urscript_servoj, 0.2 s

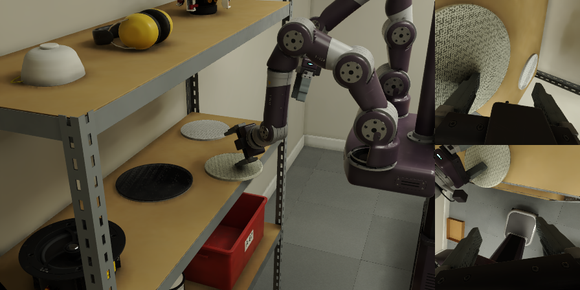R joints -13 -1 -3 135 26 39 152, 333 -63 203, 14 32 -94, 39 -89 -25, 94. L joints 3 26 27 123 -36 -52 92, 491 105 63, 71 -43 -56, 47 -30 83, 93. Torso joints 853. Camera -49 1460 741, 37 -83 -42, -92 -40 -2
servoj([-0.2236, -0.0204, -0.0520, 2.3601, 0.4585, 0.6880, 2.6515]) # right
rq_move(0) # right
servoj([0.0457, 0.4539, 0.4724, 2.1382, -0.6282, -0.9141, 1.6108]) # left
rq_move(2) # left
set_torso([0.853])

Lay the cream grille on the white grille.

servoj([-0.2241, -0.0208, -0.0522, 2.3600, 0.4579, 0.6880, 2.6526]) # right
servoj([0.0494, 0.4390, 0.4890, 2.1668, -0.6226, -0.9336, 1.5935]) # left
rq_move(0) # left
